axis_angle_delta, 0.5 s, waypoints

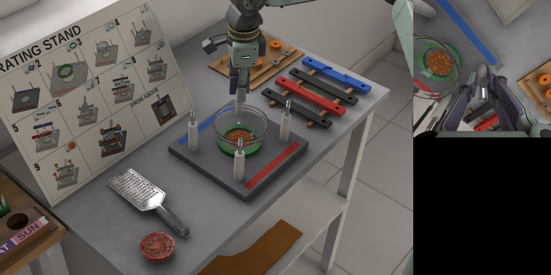R 614 192 89, 0 0 -100, 91 -41 0, 17. Base. Camera -204 772 882, 63 -38 -68, -51 -86 0

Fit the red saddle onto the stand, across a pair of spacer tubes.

position: 0.0 0.0 0.0; gripper: 3.4
base: 0.0 0.0 0.0
